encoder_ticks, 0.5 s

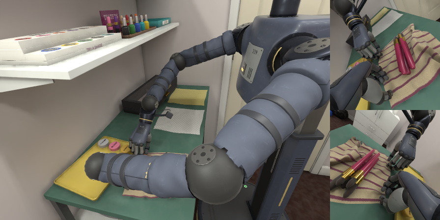R joints 69 18 -100 81 72 -33 1, 521 60 475, 1 2 -100, 38 92 2, 10, tips 16 37 122, 21 61 124, 4 63 124, -13 61 122, -28 63 109. L joints 66 39 -89 64 -61 61 93, 556 202 475, 1 -1 -100, 11 99 -1, 27, tips 16 -25 125, 21 -66 126, 4 -67 125, -13 -67 122, -28 -69 110. Torso joints 729. Base. Camera 368 624 1021, 8 -86 -50, -100 -6 -6
2836,2255,908,2975,2865,1670,2056,10,16,37,122,21,61,124,4,63,124,-13,61,122,-28,63,109,2800,2495,1038,2779,1358,2746,3103,27,16,-25,125,21,-66,126,4,-67,125,-13,-67,122,-28,-69,110,729,0,0,2048

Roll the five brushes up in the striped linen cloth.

2835,2253,908,2972,2866,1671,2053,0,18,57,115,20,48,120,5,53,122,-13,57,122,-27,58,109,2796,2492,1039,2773,1362,2748,3096,16,15,-27,124,21,-56,126,4,-58,126,-13,-58,122,-28,-59,110,729,0,0,2048
